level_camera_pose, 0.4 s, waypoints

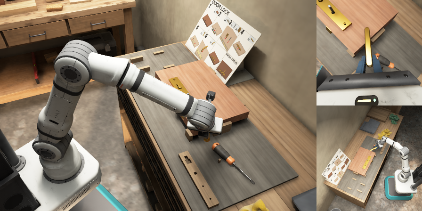R 179 760 643, 25 86 45, 95 -11 -31, 18. Camera 886, 0 70 71, 100 0 0
R545690411525586545595489469018

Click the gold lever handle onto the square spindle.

R538681442546581537569494428000
